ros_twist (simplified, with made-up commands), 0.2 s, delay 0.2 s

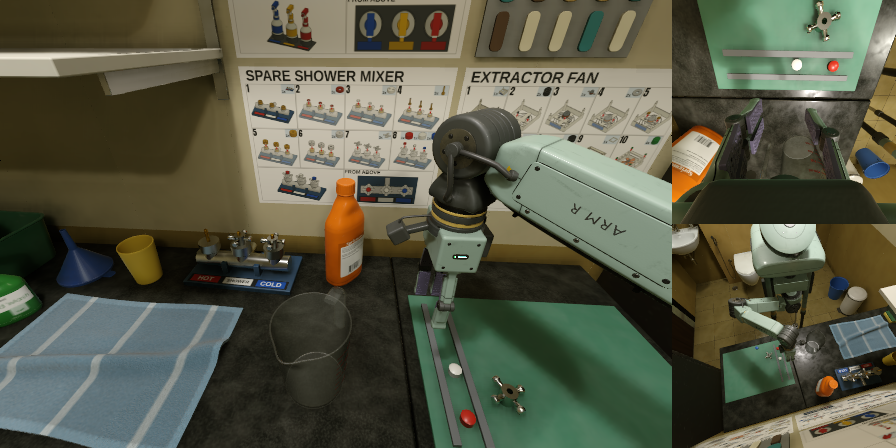R 585 -76 151, 0 0 -100, -99 -12 0, 55. Base. Head 10 32. Camera 244 16 491, 83 15 -53, 18 -98 0

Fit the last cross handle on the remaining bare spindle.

twist: {linear: {x: -0.069, y: -0.193, z: -0.109}, angular: {x: 0.01, y: 0.03, z: -0.67}}
gripper: {position: 0.055}
cmd_vel: {linear: {x: 0.000, y: 0.000}, angular: {z: 0.00}}
head: {pan: 0.00, tilt: 0.00}
